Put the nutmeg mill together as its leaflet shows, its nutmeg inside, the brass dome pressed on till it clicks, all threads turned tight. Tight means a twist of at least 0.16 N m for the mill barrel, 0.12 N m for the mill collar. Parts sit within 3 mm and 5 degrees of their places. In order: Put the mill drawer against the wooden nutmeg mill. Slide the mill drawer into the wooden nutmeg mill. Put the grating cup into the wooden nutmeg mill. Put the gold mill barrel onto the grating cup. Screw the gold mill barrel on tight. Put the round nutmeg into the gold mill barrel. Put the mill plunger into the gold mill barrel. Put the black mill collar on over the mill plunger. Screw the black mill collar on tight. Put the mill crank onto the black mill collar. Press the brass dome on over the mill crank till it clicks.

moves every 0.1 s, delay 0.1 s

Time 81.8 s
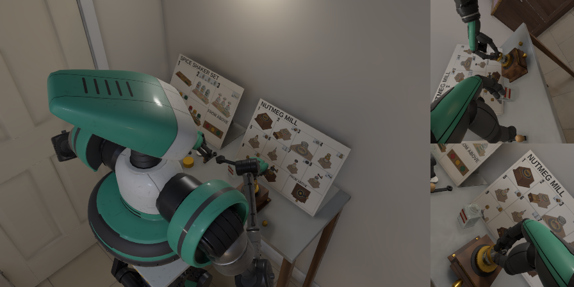C544 R536757469502600507537492592002t515538624i524554625m506556625r490543556l478542551e531739362 L486754496521595522410510542062t515492624i524414625m507414625r490460566l479461560e378715469

Rt500499500i500501500m500501500 L457501513498485500500e476495461
Rt500498500i500501500m500501500 L448501517498480500500e477498448
Rt500498500i500502500m500502500 L443501519498475500500
R500498500t500498500i500502500m500502500 L442502520498471499500
R500491500t500494500i500508500m500506500r500499501l500499501 L443502520498469499500e499505439
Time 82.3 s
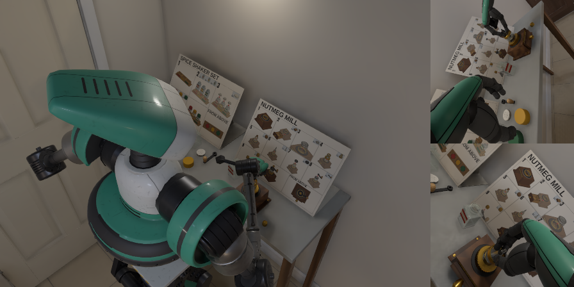C544 R536757469502600507537493592007t515535624i524556625m506558626r490543556l478542551e531739362 L461754504514596525401512508062t515492624i524414625m507414625r490460566l479461560e367713447

R501483499500499500500t500497500i500505500m500503500r500499502 L443502519499468499500e511512440
R506479490501496499500t500492500i500509500m500507500r500498506l501498505 L445502518500468499500e522518443
R513479477503492497500t500491500i500509500m500509499r500500505l501499503 L446502518500468499500e528519453
R521487463507486494500m500508499r500499503l501499506 L446502517501468499500e520508464
R526495454510480491500m500505500r500500502l500499504 L445502517502468498500e515503473
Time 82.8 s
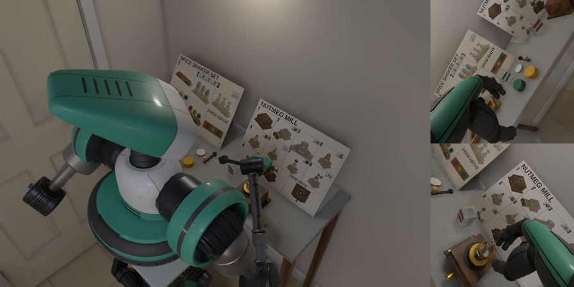C544 R539749463505599511529488595027t515526624i524568625m506568625r490542561l479540555e535738359 L431756515502596528413516453062t515492624i524414625m507414625r490460566l479461560e374719418

R526499451510477488500r500500502l500499504 L444502518502469498500
R525501452508475487500r500500502 L443502519503470498500
R525503453502474488500r500500502 L443504520503474498500
R527503453495474490500r500500502 L446505519503478498500
R527504455491477492500r500500502 L456506516502483499500
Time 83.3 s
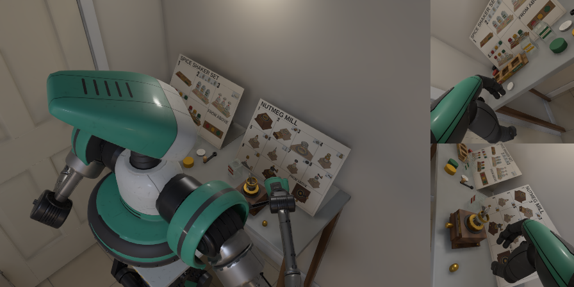C544 R553749437517595527483476595033t515523624i524570625m506571625r490541564l478539559e548717320 L401757524491595530448521417062t515492624i524414625m507414625r490460566l479461560e381722408

R526506457491481493500 L469506511502489500500
R522507465494486495500r500499501 L483504506501494500500
R516507475497491497500
R509505487
R503502496499499499500
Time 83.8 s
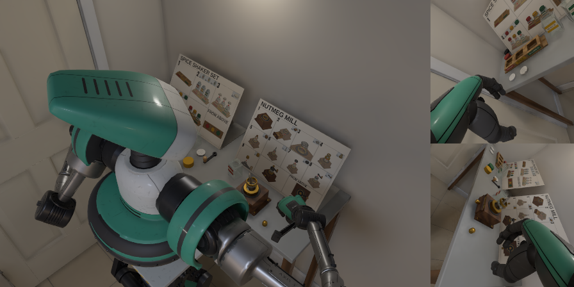C544 R564753419521595522456489589033t515523624i524570625m506571625r490540566l478539559e560679310 L390759528488595530461523411062t515492624i524414625m507414625r490460566l479461560e383724410

hold
R500499500
hold
hold
hold
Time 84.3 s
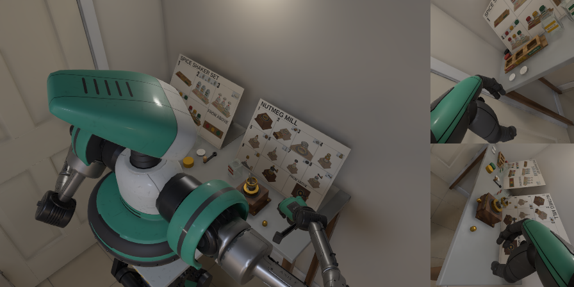C544 R564753419521595522456490589033t515523624i524570625m506571625r490540566l478539559e561677311 L390759528488595530461523411062t515492624i524414625m507414625r490460566l479461560e383725410

B499503497
B498509491
B496515484
B495521478
B493527472
B492533467
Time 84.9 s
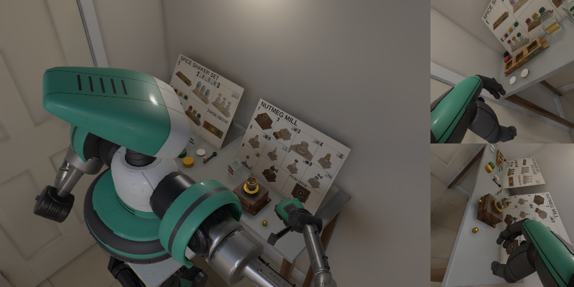C544 R561753417522595521460489591033t515523624i524570625m506571625r490540566l478539559e552677310 L391758534489595531457523413062t515492624i524414625m507414625r490460566l479461560e379725416

B491537462
B491541458
B490544455
B490546453
B489547451
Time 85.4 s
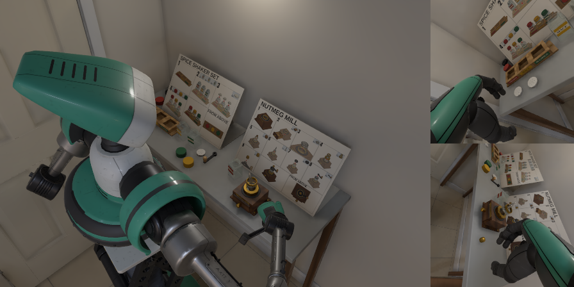C544 R547753415524595518471489595033t515523624i524570625m506571625r490540566l478539559e522677309 L393759552493595532447523419062t515492624i524414625m507414625r490460566l479461560e365725439

B489548450
B489548451
B490546453
B490544455
B491541458
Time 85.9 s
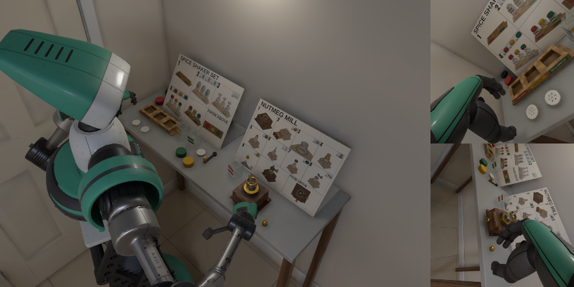C544 R526753414528595513491490599033t515523624i524570625m506571625r490540566l478539559e484677315 L402759579500595532432523431062t515492624i524414625m507414625r490460566l479461560e354725471

L501499500 B491537462
B492532466
B493527472
B495521478
B496515484
